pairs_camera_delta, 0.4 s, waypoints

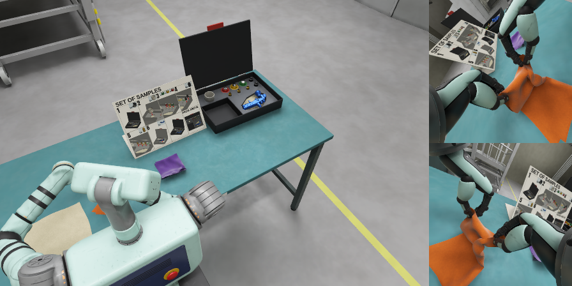R -412 187 1273, -33 60 73, -10 -79 60, 0, tips 13 37 103, 17 47 105, 3 46 104. L -497 176 1288, 3 69 73, -50 64 -59, 0, tips 15 -37 102, 18 -49 105, 4 -47 104. Base. Camera 1180, 0 -66 -75

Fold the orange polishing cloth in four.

R: position x=+10 y=-32 z=+13 rotation rx=+0.1 ry=+0.3 rz=+0.0 thumb thumb_x=+2 thumb_y=+12 thumb_z=-5 index index_x=-1 index_y=-12 index_z=-5 middle middle_x=+0 middle_y=-4 middle_z=-2 | L: position x=+6 y=-31 z=+11 rotation rx=+0.1 ry=-0.2 rz=+0.1 grip=+1 thumb thumb_x=+0 thumb_y=-12 thumb_z=-5 index index_x=-1 index_y=+13 index_z=-5 middle middle_x=+0 middle_y=+4 middle_z=-2
